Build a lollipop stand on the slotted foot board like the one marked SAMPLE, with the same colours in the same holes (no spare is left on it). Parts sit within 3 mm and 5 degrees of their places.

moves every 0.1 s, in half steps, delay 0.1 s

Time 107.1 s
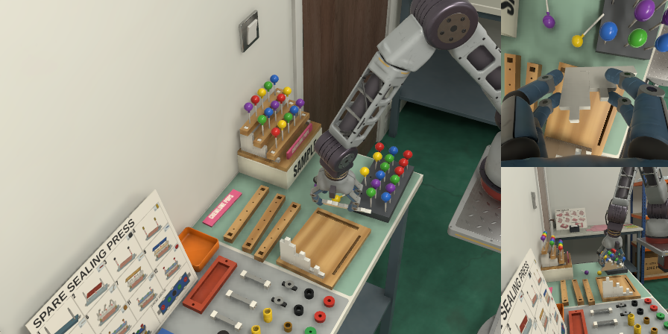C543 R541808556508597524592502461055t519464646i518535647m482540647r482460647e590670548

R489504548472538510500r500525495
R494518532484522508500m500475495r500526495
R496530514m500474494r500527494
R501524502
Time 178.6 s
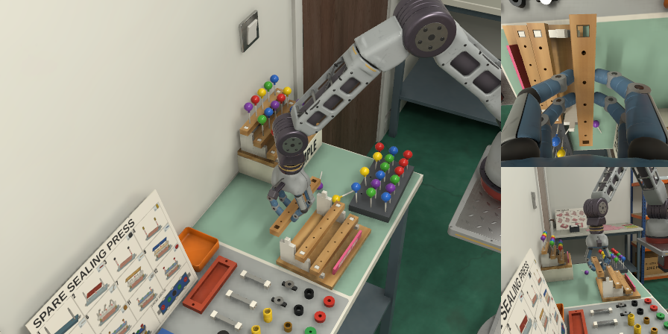C543 R515801537499600499417500556020t519482646i518518646m482518646r482482646e585674546

R518518490
R502524499
hold
hold
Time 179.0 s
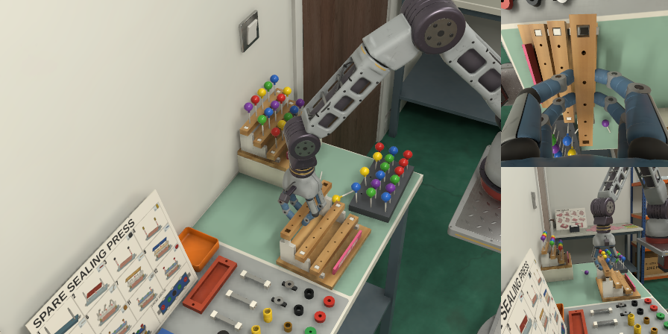C543 R518804535500600499417500556020t519482646i518518646m482518646r482482646e585675546

hold
R500500500
R500504500
R498510501
R498512501502502499500
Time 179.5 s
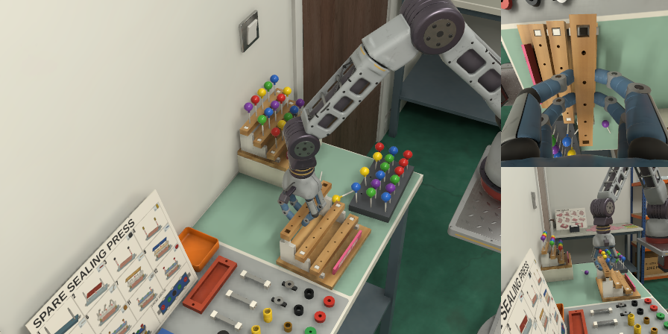C543 R518804535500600499417500556020t519482646i518518646m482518646r482482646e584675546

R498508501
R500506500500500500500
R500506500
R500510500
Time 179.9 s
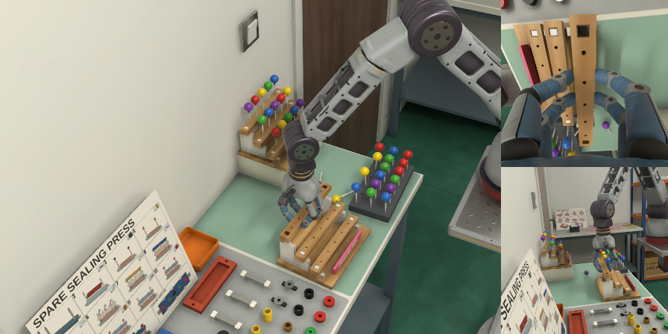C543 R517806536500600500417500556020t519482646i518518646m482518646r482482646e583676545

R500510500
R500512500
R500510500
R500512500
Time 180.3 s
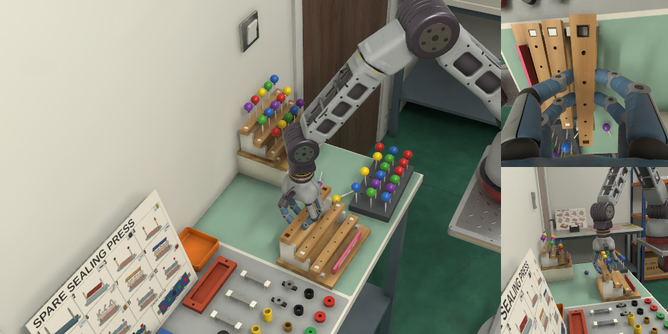C543 R517808535500600499417500556020t519482646i518518646m482518646r482482646e582677545

R500510500
R500508500
R500504500
hold
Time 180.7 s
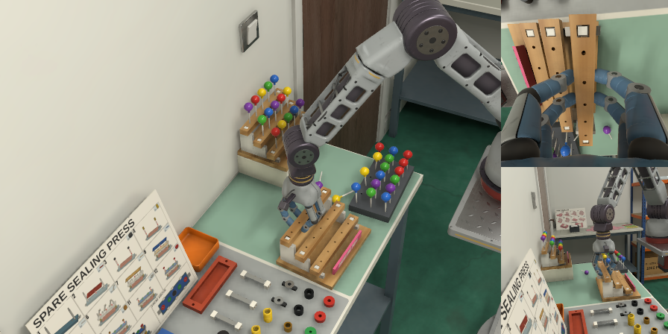C543 R517810535500600499417500556020t519482646i518518646m482518646r482482646e581678545

hold
Rt500511496i500484494m500484494r500516494
Rt500504498i500494498m500494498r500506498
Rt500499500i500501500m500501500r500499500
hold
Rt500499500
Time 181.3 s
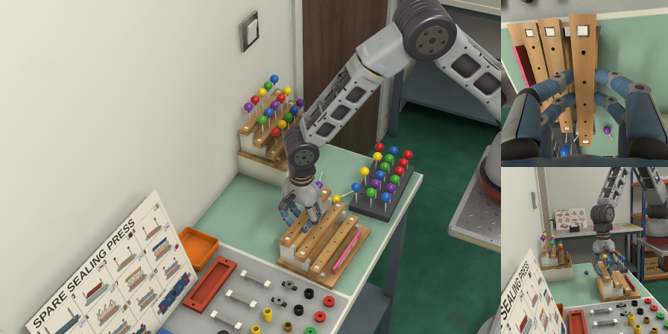C543 R517810535500600500417500556024t519480646i518520646m482520646r482480646e581678545

Ri500501500m500501500r500499500
Rt500497500i500503500m500503500r500497500
Rt500495500i500505500m500506500r500495500
Rm500505500
hold
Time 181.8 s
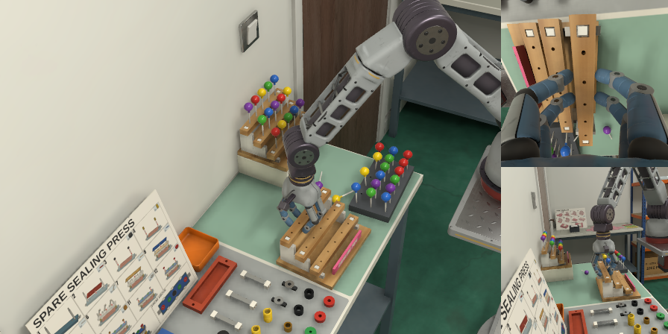C543 R517810535500600500417500556033t519475646i518524646m482525646r482476646e581678545

hold
Ri500501500
Rt500499500
hold
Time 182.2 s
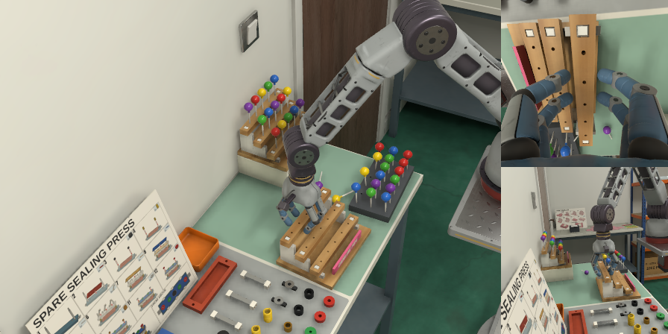C543 R517810535500600500417500556035t519475646i518526646m482526646r482475646e581678545

hold
R501476502r500499500
R506454506t500501500i500499500m500499500r500501500
R525450529505504496500i500498500m500498500
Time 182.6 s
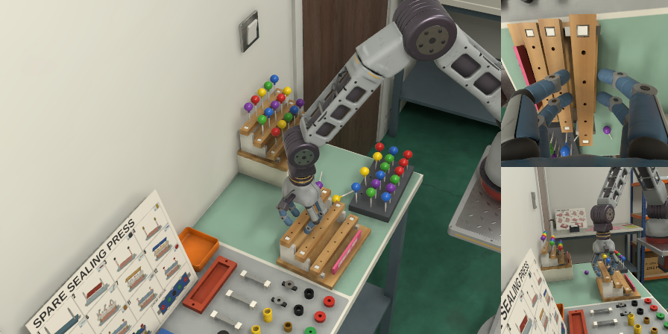C543 R518806536500600499417500556036t519474646i518526646m482526646r482475646e584676546

R546468554509508490500t500506499i500491498m500491498r500509498
R563486573512512485500t500502500i500498500m500498500r500501500
R570496582513514483500t500504499i500494499m500494499r500505499
R572500585513516483500t500499501i500503501m500503501r500497501
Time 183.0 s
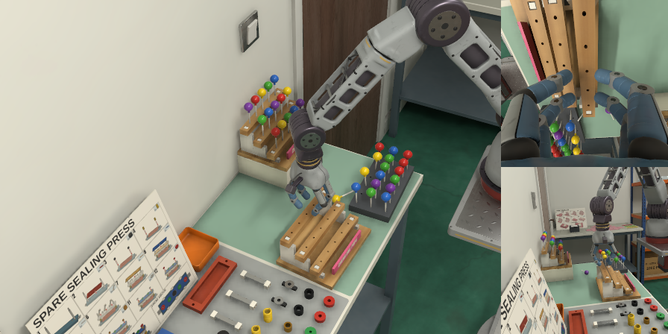C543 R529802549508599506422503562027t519478646i518521646m482521646r482479645e589671550

R572500585516516484500r500498501
R571500583516518484500
R573502583515518482500
R572500585515518482500
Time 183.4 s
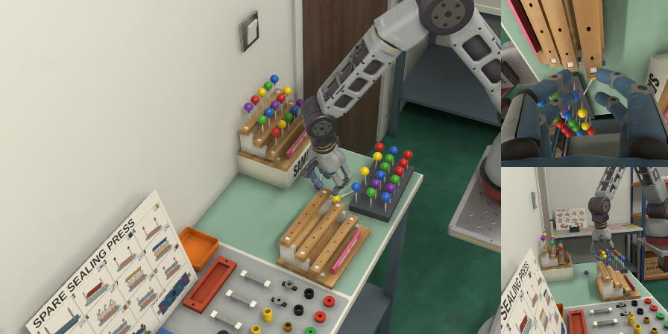C543 R542802564519597513429504570030t519477647i518523646m482523646r482477646e592668557

R572500585515518482500
R571500583516520484500
R571502583516520484500
R571502583514520485500
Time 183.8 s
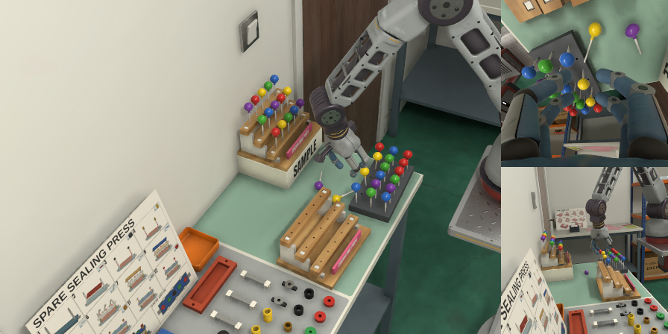C543 R557802581531593519439504579031t519477647i518523646m482523646r482477646e594667564

R572502585513520483500
R572500585514522485500
R571502583516522484500
R567502578514522485500
